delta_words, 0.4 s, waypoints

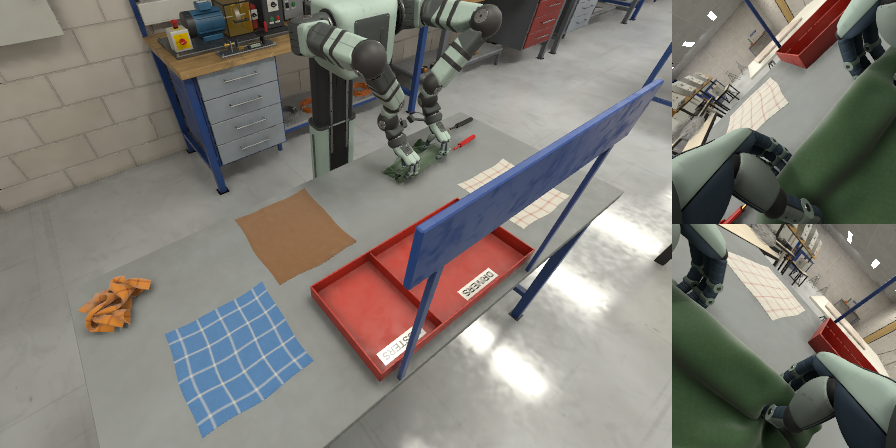R 253 748 975, 8 99 7, 68 0 -73, 16, tips 12 20 105, 18 50 106, 2 48 107, -11 40 102. L 364 747 1083, -9 99 -8, -68 0 73, 49, tips 13 6 104, 18 -56 106, 3 -55 105, -10 -53 102. Base. Camera 770, -1 72 69, 100 1 0

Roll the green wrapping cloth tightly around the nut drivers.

R right 0 tipaway 0 close 14t502515497i499491497m501494497r500500500 L right 0 tipaway 0 close 15t500487502i499507498m500503499
